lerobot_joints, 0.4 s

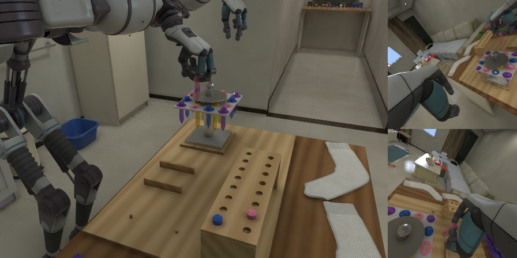R joints 130 24 -94 110 61 -96 103, 713 51 279, 4 0 -100, 95 -31 4, 6, tips 24 38 133, 27 74 136, 9 56 79. L joints 84 78 -32 105 90 -77 -2, 672 483 346, 0 0 -100, -91 42 0, 17, tips 22 -32 153, 23 -85 155, 9 -54 93. Torso joints 411. Base. Camera 1095 -751 571, -39 80 -45, 90 44 -1
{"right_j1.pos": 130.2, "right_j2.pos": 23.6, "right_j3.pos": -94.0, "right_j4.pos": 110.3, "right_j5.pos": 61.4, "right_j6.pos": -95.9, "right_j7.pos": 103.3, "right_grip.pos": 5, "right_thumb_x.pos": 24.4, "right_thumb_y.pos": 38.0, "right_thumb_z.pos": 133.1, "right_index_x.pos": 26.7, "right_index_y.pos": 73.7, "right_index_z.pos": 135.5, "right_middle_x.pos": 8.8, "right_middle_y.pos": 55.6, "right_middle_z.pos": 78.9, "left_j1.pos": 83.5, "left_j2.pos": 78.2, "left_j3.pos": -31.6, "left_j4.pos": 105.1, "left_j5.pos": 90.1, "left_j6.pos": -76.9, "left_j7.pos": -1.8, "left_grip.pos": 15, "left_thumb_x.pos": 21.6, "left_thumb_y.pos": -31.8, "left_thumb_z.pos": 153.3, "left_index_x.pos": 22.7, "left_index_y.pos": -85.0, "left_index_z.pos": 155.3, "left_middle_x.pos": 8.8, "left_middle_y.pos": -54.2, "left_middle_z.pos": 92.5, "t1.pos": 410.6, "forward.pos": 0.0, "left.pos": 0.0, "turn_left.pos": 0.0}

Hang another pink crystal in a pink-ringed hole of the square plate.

{"right_j1.pos": 131.2, "right_j2.pos": 16.7, "right_j3.pos": -97.7, "right_j4.pos": 108.9, "right_j5.pos": 65.4, "right_j6.pos": -100.1, "right_j7.pos": 116.0, "right_grip.pos": 0, "right_thumb_x.pos": 25.2, "right_thumb_y.pos": 44.5, "right_thumb_z.pos": 130.8, "right_index_x.pos": 27.9, "right_index_y.pos": 67.4, "right_index_z.pos": 133.0, "right_middle_x.pos": 8.9, "right_middle_y.pos": 54.9, "right_middle_z.pos": 79.5, "left_j1.pos": 83.6, "left_j2.pos": 78.3, "left_j3.pos": -32.0, "left_j4.pos": 105.2, "left_j5.pos": 90.1, "left_j6.pos": -76.6, "left_j7.pos": -1.6, "left_grip.pos": 14, "left_thumb_x.pos": 21.7, "left_thumb_y.pos": -31.9, "left_thumb_z.pos": 153.3, "left_index_x.pos": 22.7, "left_index_y.pos": -84.9, "left_index_z.pos": 155.2, "left_middle_x.pos": 8.8, "left_middle_y.pos": -54.3, "left_middle_z.pos": 92.7, "t1.pos": 412.1, "forward.pos": 0.1, "left.pos": 0.0, "turn_left.pos": 0.0}
